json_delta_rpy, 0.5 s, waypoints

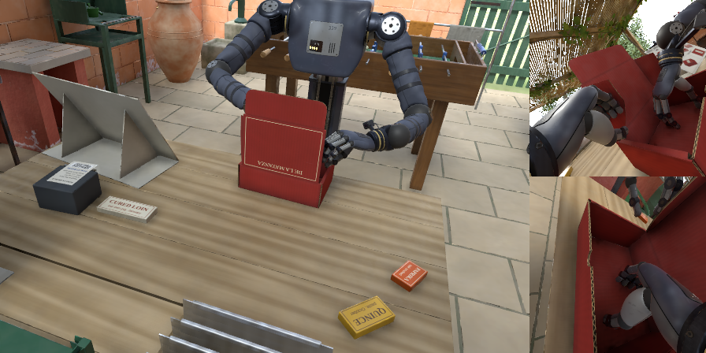R 595 -11 797, 1 0 -100, 56 83 1, 68, tips 15 6 124, 21 88 125, 4 89 125, -13 89 122, -27 90 109. L 633 138 909, 44 -58 -69, -42 55 -73, 25, tips 15 -26 125, 21 -67 125, 4 -66 125, -12 -68 122, -28 -70 109. Base. Camera 1594 268 1422, -81 -26 -52, -33 94 5

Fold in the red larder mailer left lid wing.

{"right": {"position": {"x": -2.2, "y": -1.3, "z": 4.8}, "rotation": {"roll": -0.3, "pitch": 0.5, "yaw": -0.5}, "grip": 0.72, "thumb": {"thumb_x": 0.9, "thumb_y": 0.2, "thumb_z": 0.3}, "index": {"index_x": 0.4, "index_y": -0.2, "index_z": 0.0}, "middle": {"middle_x": -0.7, "middle_y": 3.4, "middle_z": 1.0}, "ring": {"ring_x": 0.0, "ring_y": -0.5, "ring_z": -0.1}, "little": {"little_x": 0.0, "little_y": 0.0, "little_z": 0.1}}, "left": {"position": {"x": -55.3, "y": 48.6, "z": 15.9}, "rotation": {"roll": 11.8, "pitch": 8.6, "yaw": -7.7}, "grip": 0.27, "thumb": {"thumb_x": 0.1, "thumb_y": -0.1, "thumb_z": 0.0}, "index": {"index_x": 0.2, "index_y": -1.1, "index_z": 0.0}, "middle": {"middle_x": 0.2, "middle_y": -1.5, "middle_z": 0.4}, "ring": {"ring_x": 0.0, "ring_y": -0.7, "ring_z": 0.0}, "little": {"little_x": 0.0, "little_y": 0.2, "little_z": 0.0}}}
